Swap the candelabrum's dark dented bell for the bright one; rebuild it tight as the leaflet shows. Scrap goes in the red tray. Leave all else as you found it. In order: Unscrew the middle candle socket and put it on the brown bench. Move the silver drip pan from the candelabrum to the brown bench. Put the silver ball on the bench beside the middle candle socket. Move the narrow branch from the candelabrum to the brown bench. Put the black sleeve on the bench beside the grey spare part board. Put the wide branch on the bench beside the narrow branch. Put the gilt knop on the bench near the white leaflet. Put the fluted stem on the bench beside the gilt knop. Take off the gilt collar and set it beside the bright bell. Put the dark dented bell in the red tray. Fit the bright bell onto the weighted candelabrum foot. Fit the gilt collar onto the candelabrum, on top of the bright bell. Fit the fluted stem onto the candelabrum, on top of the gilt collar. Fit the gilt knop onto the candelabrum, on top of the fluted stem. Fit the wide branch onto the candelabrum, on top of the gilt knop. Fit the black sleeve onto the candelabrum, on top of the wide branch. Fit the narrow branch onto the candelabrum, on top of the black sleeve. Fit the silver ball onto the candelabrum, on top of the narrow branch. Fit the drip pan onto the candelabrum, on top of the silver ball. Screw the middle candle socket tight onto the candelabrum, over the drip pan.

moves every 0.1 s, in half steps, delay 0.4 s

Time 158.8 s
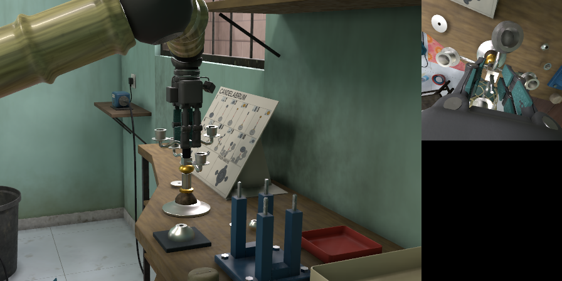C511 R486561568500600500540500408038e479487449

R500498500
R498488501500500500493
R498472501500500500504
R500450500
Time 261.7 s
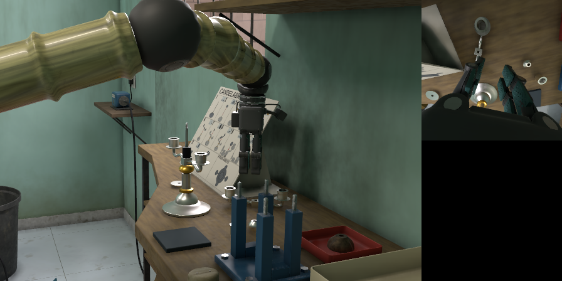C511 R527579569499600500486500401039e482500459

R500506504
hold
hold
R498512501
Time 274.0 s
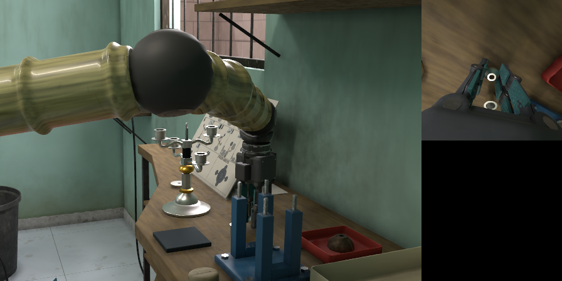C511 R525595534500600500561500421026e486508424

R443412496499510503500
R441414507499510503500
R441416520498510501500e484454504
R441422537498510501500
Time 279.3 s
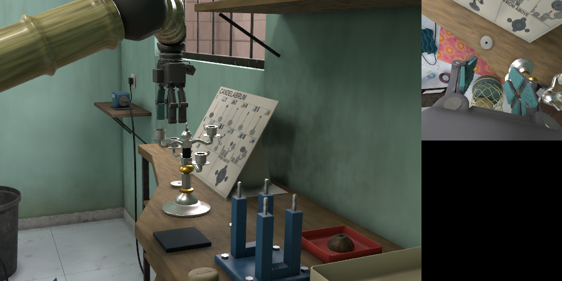C511 R473557612500600499549500413067e465489493

R516608513501494497500e506560517
R509600507501496497500e507556512
R505580502502496499500
R504554499
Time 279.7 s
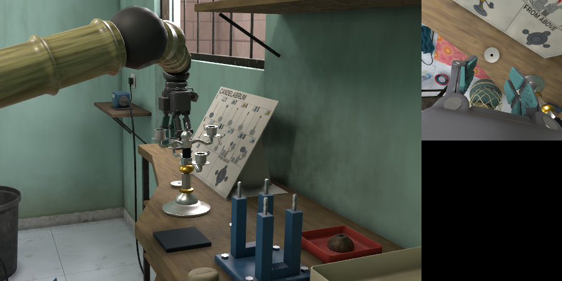C511 R476576619499600499554500416067e465499500

R502526499
R500508500
hold
hold
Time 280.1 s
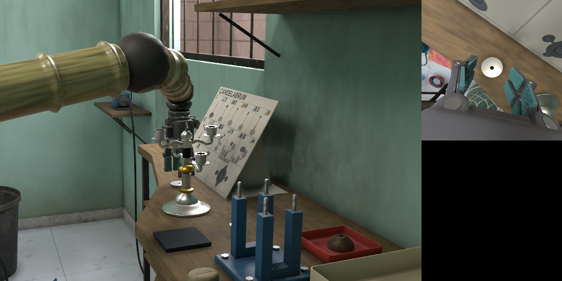C511 R478596621499600500557500418067e466512504

hold
hold
R500508500
R500518500
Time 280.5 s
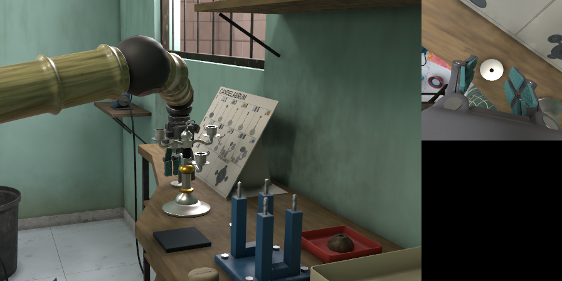C511 R478597621500600500557500418067e466513504

R497524499
R497522499
R498512501
R500504500
hold
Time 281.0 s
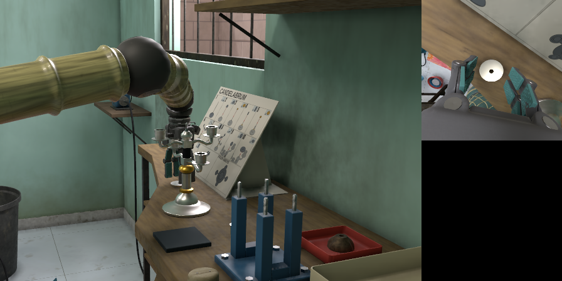C511 R478600621500600500557500418067e466514504

R500498500500500500480
hold
hold
hold
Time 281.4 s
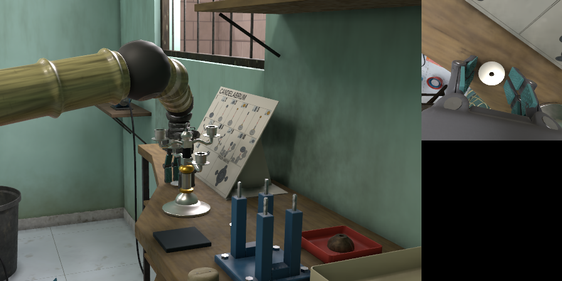C511 R478602621500600500557500418067e466515504

R500498500
R500486500500500500495
R498468501e500488496
R497438497e500470489
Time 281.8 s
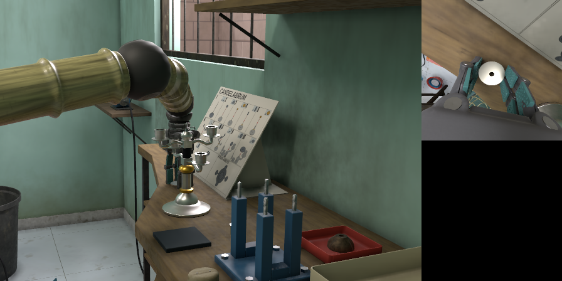C511 R478602621500600500557500418050e466515504

R495414491e499452485
R489400487e499442479
R482400481e499442475
R482404475e501442468
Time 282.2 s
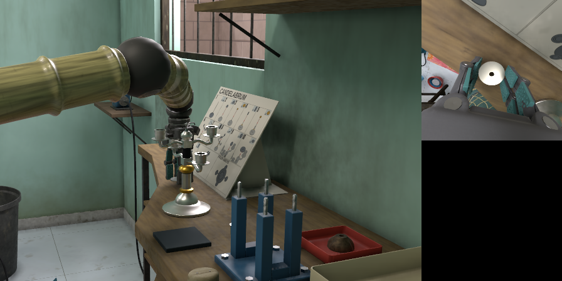C511 R477595621500600500557500418050e466511503

R482404464e502440461
R484408453e505442451
R490412444e508446441
R499422434e511452434
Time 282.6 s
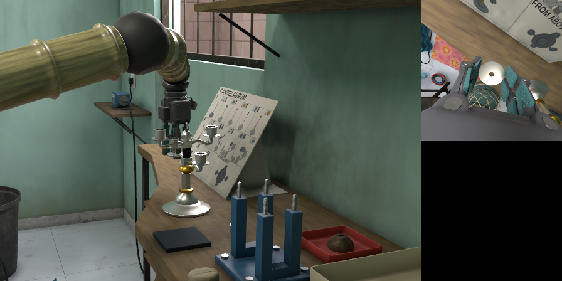C511 R475577618500600501557500418050e466502499

R508428424e512454425
R514436418e515462420
R521444415e514468418
R528454410e514474413
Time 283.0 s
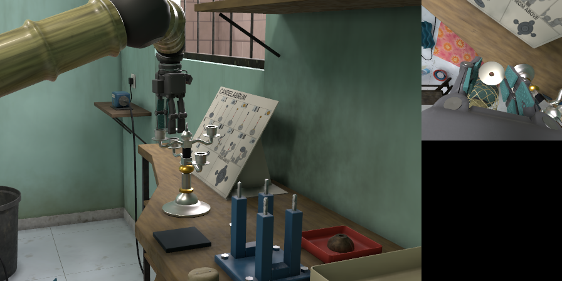C511 R473555605500600501557500418050e468486485

R532462409e514482413
R536470409e513486414
R536482414e512494419
R527498434e510502441
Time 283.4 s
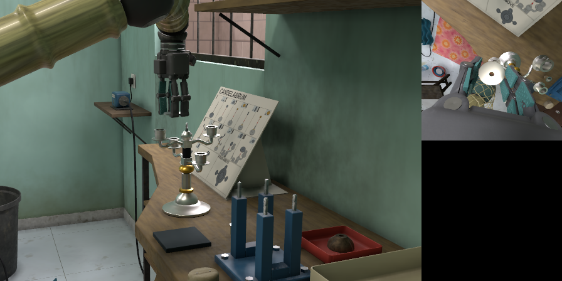C511 R477543587500600501557501418050e472479467

R517508459e507504463
R507510485
R501504497
R500500500
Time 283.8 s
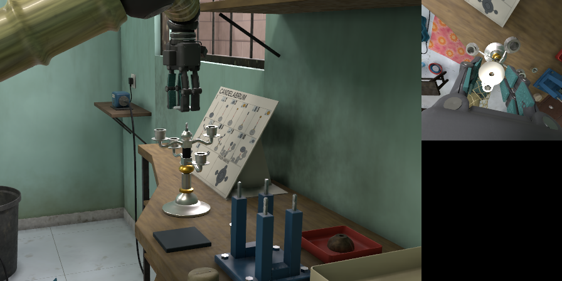C511 R484539571500600501557501418050e474477453

hold
hold
hold
R498518501
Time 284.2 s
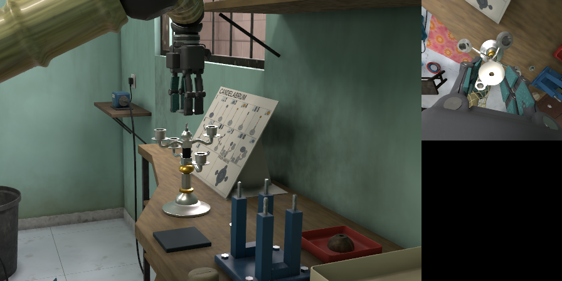C511 R485540568500600500557500418050e475478448

R498534501
R498540501
R500534500
R499532498e508518499
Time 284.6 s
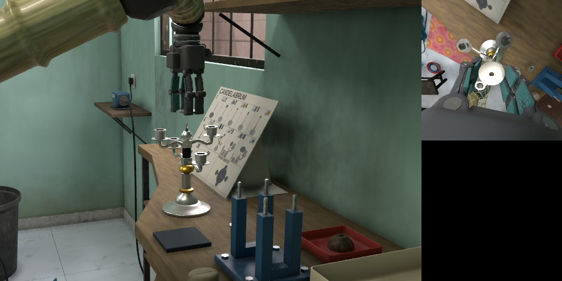C511 R485540568500600500557500418050e475478448

R498526501e506516500
R498516501e504510499
hold
hold
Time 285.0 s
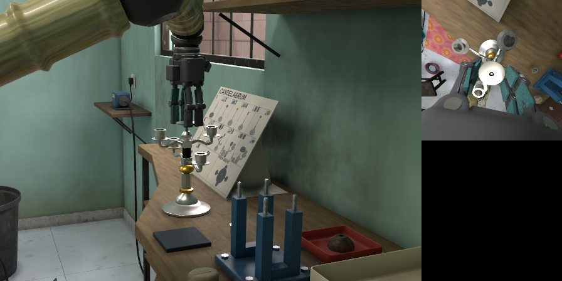C511 R485548568500600500557500418050e476480448

hold
R500500500
hold
hold
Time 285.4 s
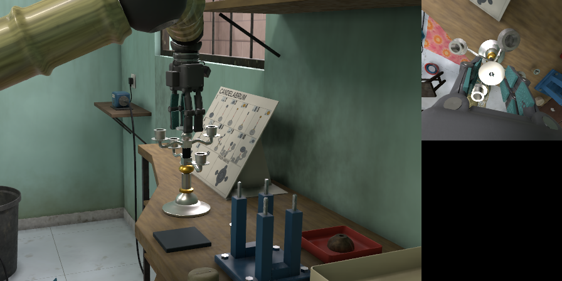C511 R485551568500600500557500418050e477482448

hold
R500500500500500500518
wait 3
R498490501
R499468503
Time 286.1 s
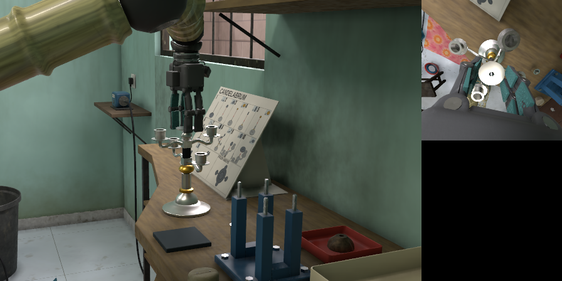C511 R485551568500600500557500418062e477482448

R502452493
R503452469
R508468441500502500500e500490442
R515486415500504500500e502500420
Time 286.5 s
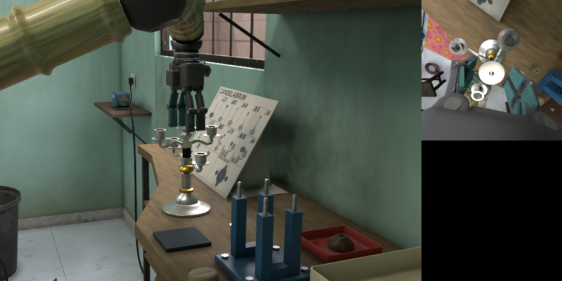C511 R485548568500600500557500418068e476481448

R522504404500504500492e502506409
R530516403498504501500e502514409
R537528411498506501484e504522419
R544542419498506501500e505528428
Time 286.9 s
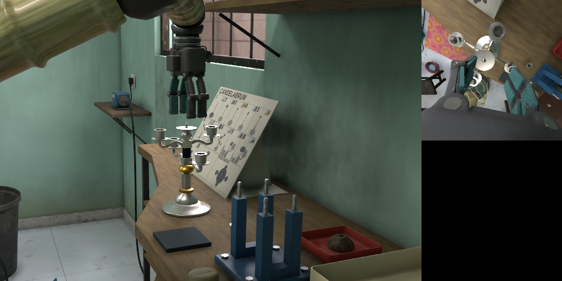C511 R487541559500600501556500417068e476478441

R550550428500504500493e505530438
R553558435500506500500e506534447
R552566444498506501500e507538457
R549574454498506501500e508538469
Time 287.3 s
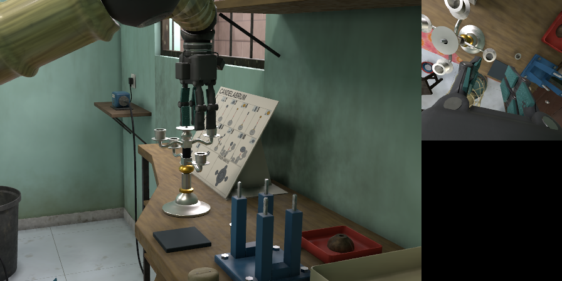C511 R494546539500600500553500415052e477481422

R545582462e510544475
R539588468500504500500
R530592478500504500500
R522594485499504498500e511540496
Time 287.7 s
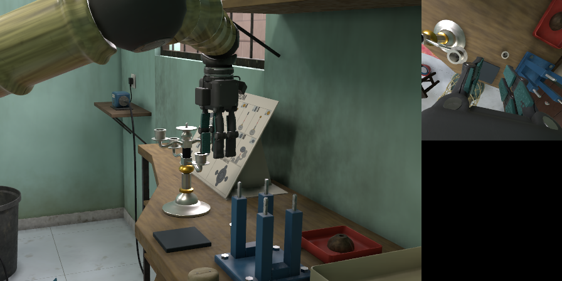C511 R505559526500600500549500413045e478488410

R512586491499504498500e511542496
R505564496
R501538497
R498516501
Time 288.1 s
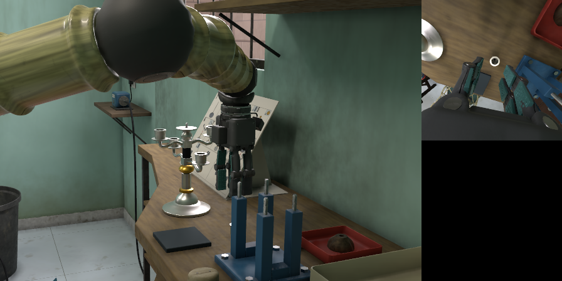C511 R514578520499600500547500412045e480497407

hold
hold
hold
R500518500
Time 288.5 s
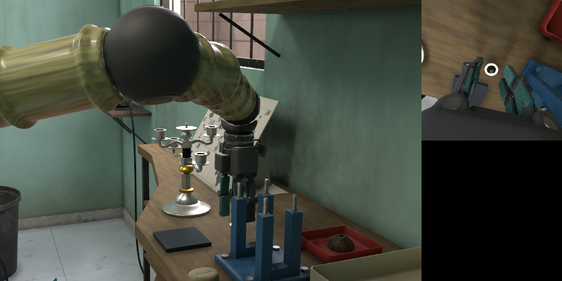C511 R515591519499600500545500411045e482504407

R503538501
R503548501
R500544500e506522504
R497528499e504518499
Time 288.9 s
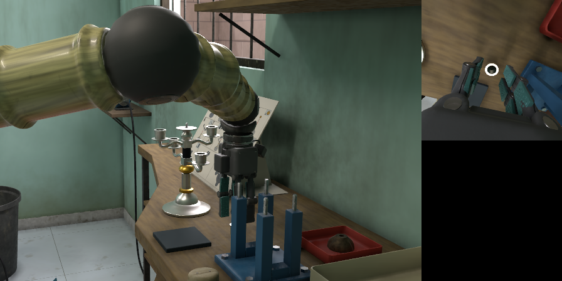C511 R515591519500600500545500411045e482504407

hold
hold
R498500501500500500476
hold
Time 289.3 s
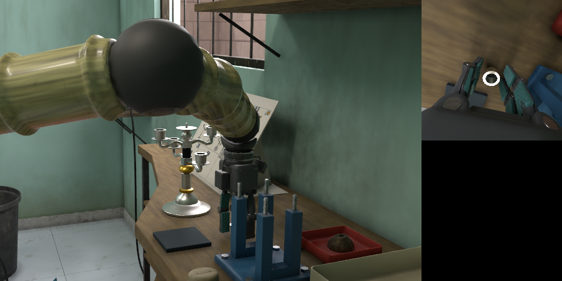C511 R515601519499600499545500411045e484507409

hold
hold
hold
hold
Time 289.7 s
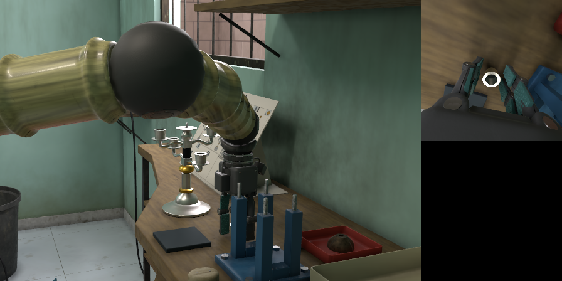C511 R515601519500600500545500411040e484508408

R499496503500500500494
R501484502
R498466501
R490434502e491474486
R481406505e487460488
R470394511e485450495
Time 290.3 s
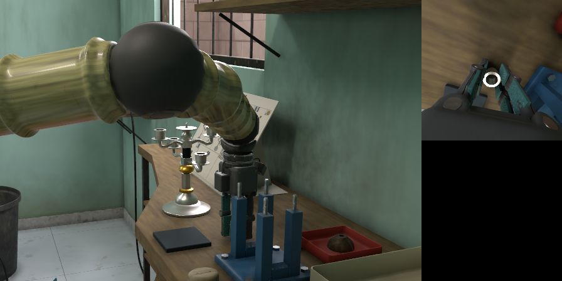C511 R515601519500600500545500411026e484508409

R460394519e485448499
R454400530500494500500e487452511
R453404539500488500500e490454523
R451410553498480501500e493458539
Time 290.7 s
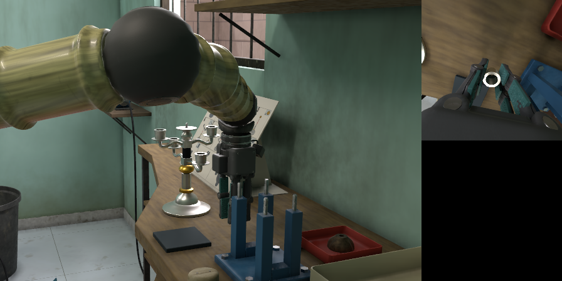C511 R513588520500600500545500411025e482503407

R454416566498474501500e496460553
R459426578500470500500e499466565
R462432585501468502500e500470573
R464442591501468502500e499476584
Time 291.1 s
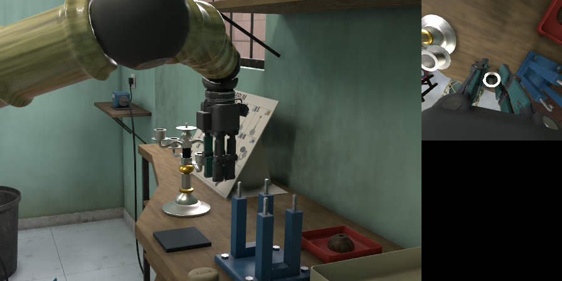C511 R503564526500600500551500414025e479490410

R466448596500468500500e497480589
R468456602500470500500e495484596
R471464599500474500500e495488594
R480486576502484499500e496496570
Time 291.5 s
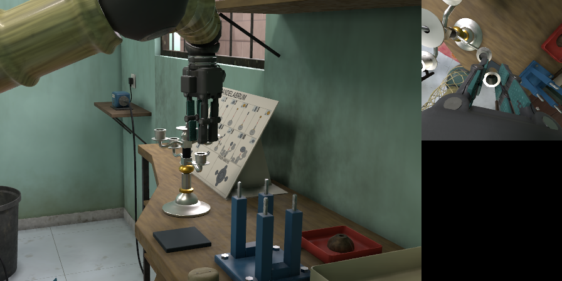C511 R493548543500600500569500427025e478483426

R486504548502490499500e498504541
R495506521
hold
hold
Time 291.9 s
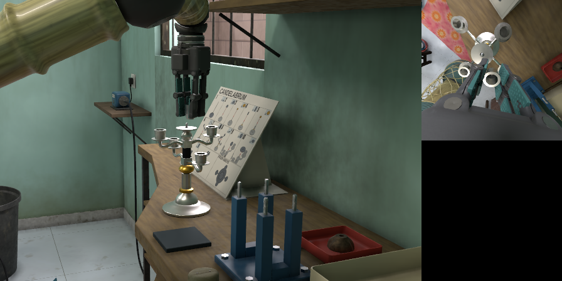C511 R487540561499600499581500442025e477480442

R498500501
hold
hold
hold
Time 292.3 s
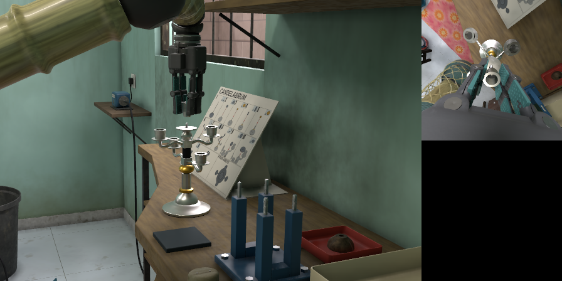C511 R486540568499600500584500445025e476481448

R500500500
hold
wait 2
R497502499
R497506499
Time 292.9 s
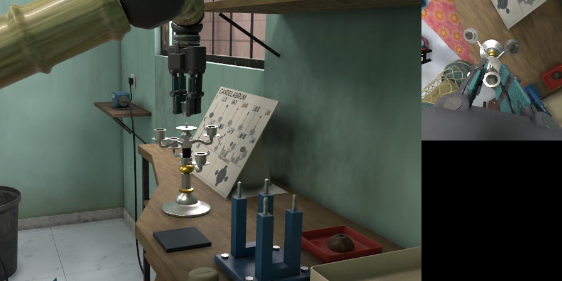C511 R485541568500600500584500445025e476481448

R499510498
R500512500
R498512501
R498510501
R500510500
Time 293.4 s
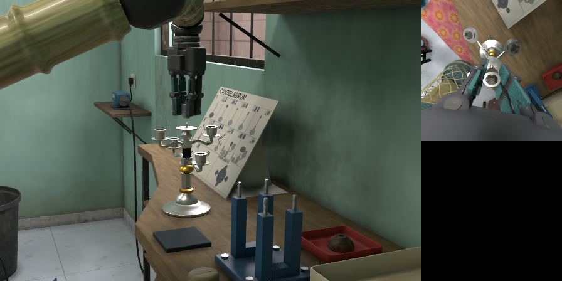C511 R485542568500600500584500445025e477481448

R500510500
R500510500
R500512500
R498512501
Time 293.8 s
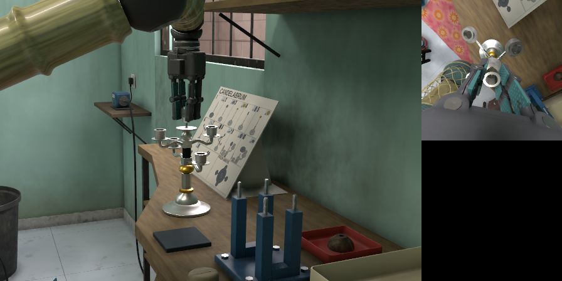C511 R485544568500600500584500445025e477482448

R500512500
R500500500
hold
hold
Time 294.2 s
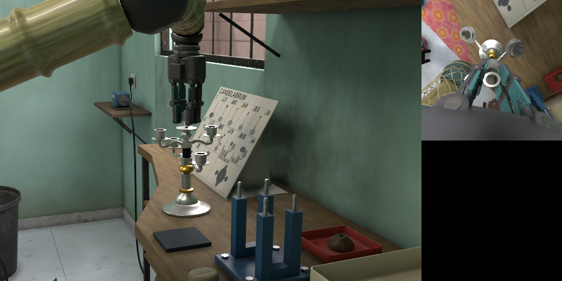C511 R485547568500600500584500445025e477483448

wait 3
R499500498500544500500
R499500498500588500500e486470503
R499500498499606498500e484468504
R499500498500608500500
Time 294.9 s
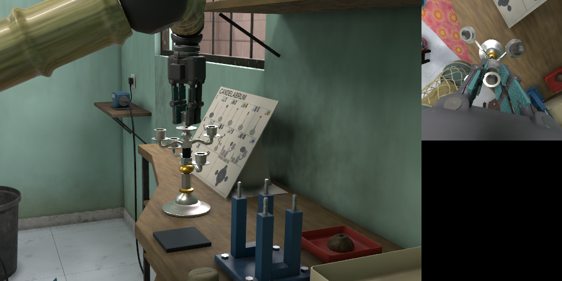C511 R485547568500600500584500445025e477483448

R499500498500608500500e479460506
R499500498499608498500e479462508
R499500498499610498500
R499500498500612500500e474458510
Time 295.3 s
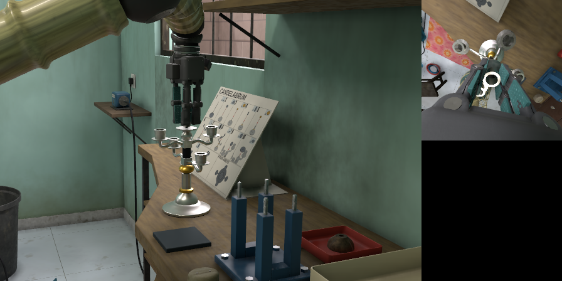C511 R485547568500600500547500412025e475478448

R499500498500614500500
R499500498500612500500e469456514
R499500498499614498500
R499500498499612498500e466454517
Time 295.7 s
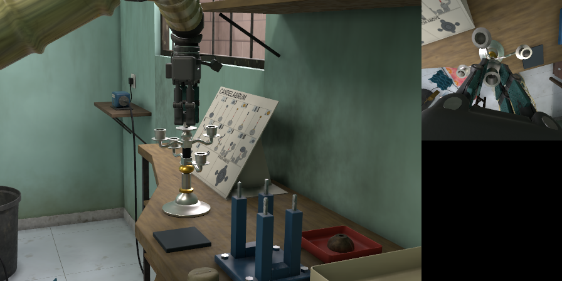C511 R485547568500600500459500409025e469468450

R499500498500612500500
R499500498500612500500e459454522
R499500498499614498500
R499500498499614498500e453454528
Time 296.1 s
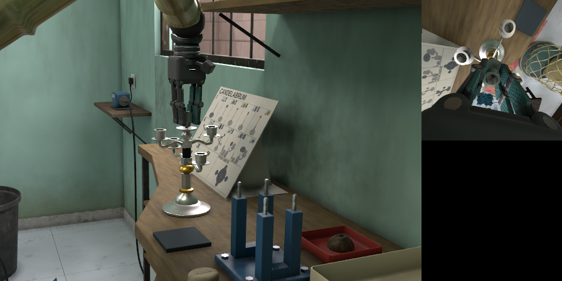C511 R485547568500600500409500459025e464460453

R499500498499614498500
R499500498500612500500
R499500498499612498500e445458540
R499500496499612498500
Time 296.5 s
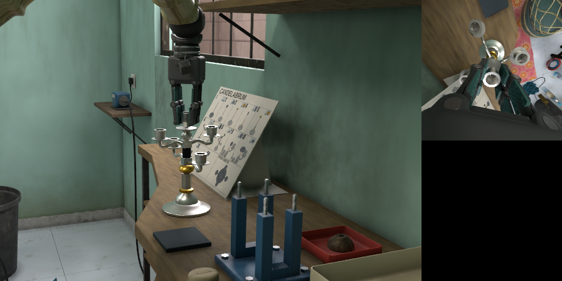C511 R485547568500600500413500549025e453449459

R499500496500614500500
R499500496498612501500e436466552
R499500498497612499500
R499500496499612498500e435476554
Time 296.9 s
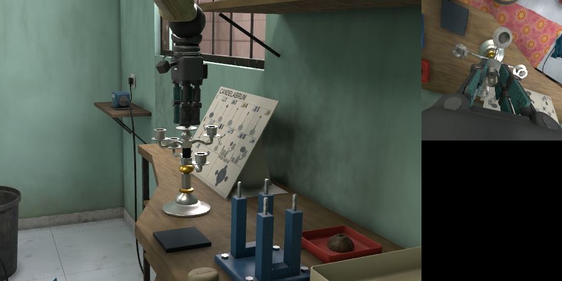C511 R485547568500600501478499598025e441440467

R499498496499614498500
R499498496500612500500
R499498498500580500500
R499498498499534498500e481496518
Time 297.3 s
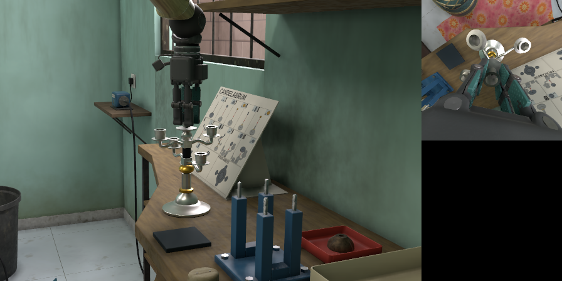C511 R485547568500600500548500588025e431435475

hold
hold
R499498496500500500500
R500498500
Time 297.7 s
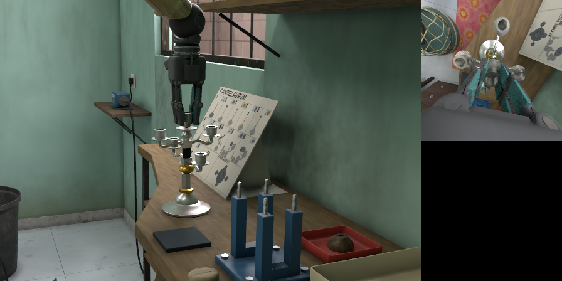C511 R485547568500600500595500530025e418432486

hold
hold
hold
hold
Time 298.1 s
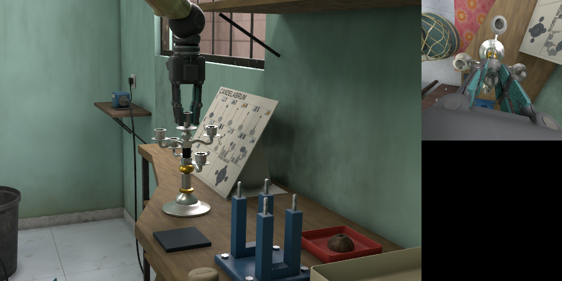C511 R485547568500600500596500529025e418432486

R500500500
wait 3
R499500498500454500513
R499500496500408500500e553508448
R499500496501388502500
R499500498500388500500e567522440
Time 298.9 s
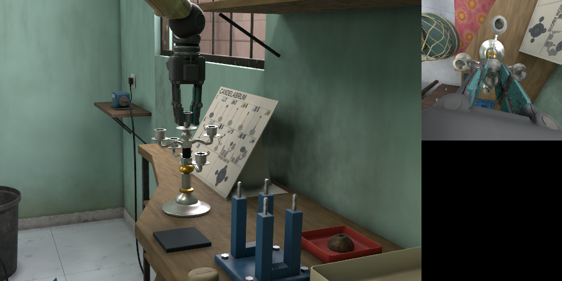C511 R485547568500600500596500529025e418432487

R499500503500388500500
R501500502500390500500
R500498500501388502500e563534451
R500500500498388501500e563540453
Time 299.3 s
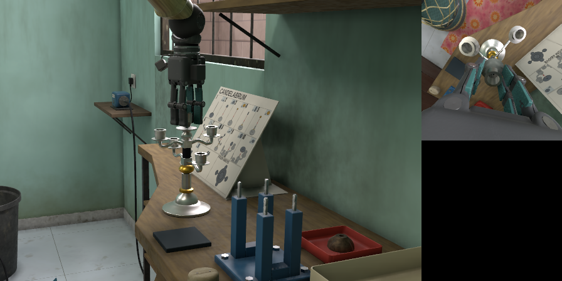C511 R485547567500600500550500587038e431434475

R500500500500390500500
R499500503500390500500
R498500501498390501500e553544465
R500502500498390501500
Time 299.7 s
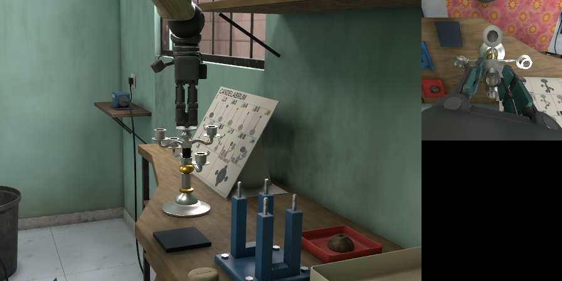C511 R485547568500600500480500598038e441439467

R502502499501390502500e548548469
R498500501501388502500
R498500501500390500500e540548476
R499500503500388500500
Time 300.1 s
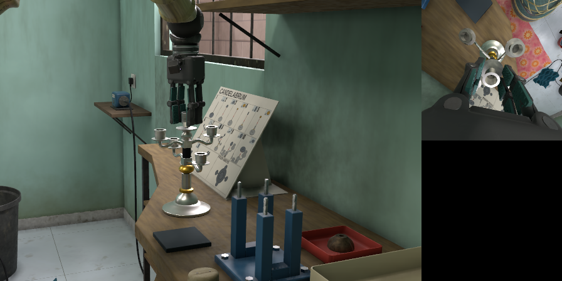C511 R485547568501600500414501551038e453448459

R500502500498388501500e536548482
R500500500498388501500
R500500500500388500500e531546486
R499500503500388500500
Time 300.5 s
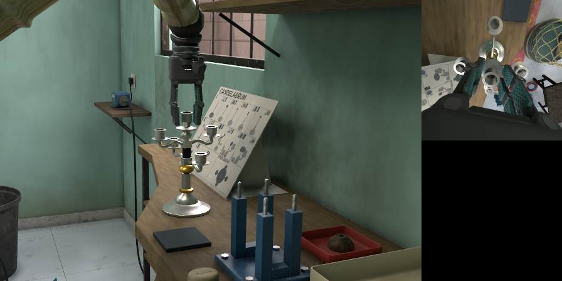C511 R485547568500600500404500471038e462458453

R500502500500390500500e526542490
R498500501500392500500
R498500501500394500500e522540492
R498500501498394501500
